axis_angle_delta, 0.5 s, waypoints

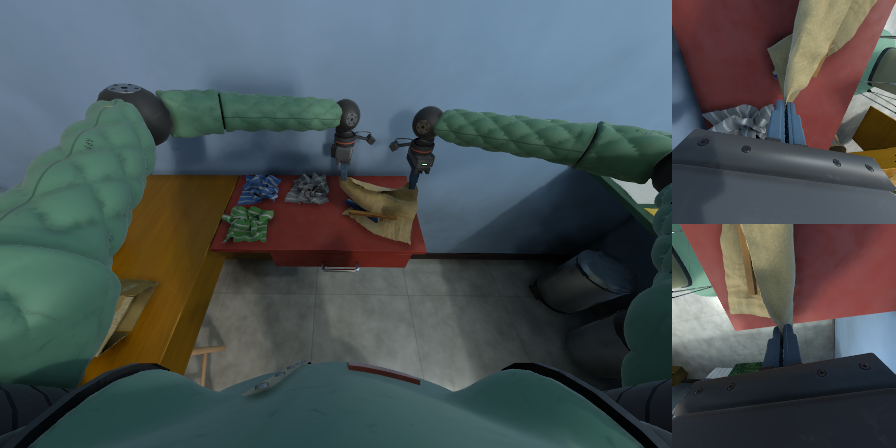R 732 -270 897, -18 0 -98, 98 -1 -18, 2. L 778 -33 897, -18 0 -98, -97 15 17, 2. Base. Head 0 52. Camera 141 -4 1435, 61 0 -79, 0 -100 0

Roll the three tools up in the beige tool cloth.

right position: 0.7 -0.1 0.0; rotation: -0.21 -0.96 -0.20 0.2; gripper: 0.5
left position: 0.6 0.0 0.0; rotation: 0.16 -0.02 0.99 0.6; gripper: 0.0
base: 0.0 0.0 0.0
head: 0.1 -0.1
